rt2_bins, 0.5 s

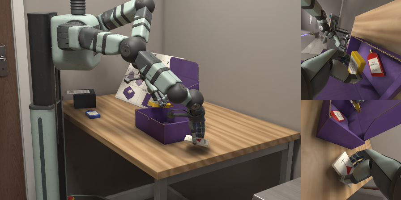R 560 -324 803, 8 0 -100, 18 98 2, 53, tips 13 5 105, 17 71 105, 4 71 106, -10 64 102. L 413 -113 880, 32 14 -94, -45 89 -2, 49, tips 13 -9 104, 18 -70 105, 4 -71 105, -11 -63 102. Base. Camera 471 -1714 1307, -6 97 -25, 100 6 1

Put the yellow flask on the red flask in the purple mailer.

0 128 128 128 128 128 128 133 128 128 128 128 128 128 128 128 128 128 128 128 131 126 94 128 128 130 147 128 128 128 128 128 128 128 128 128 128 128 128 128 128 128
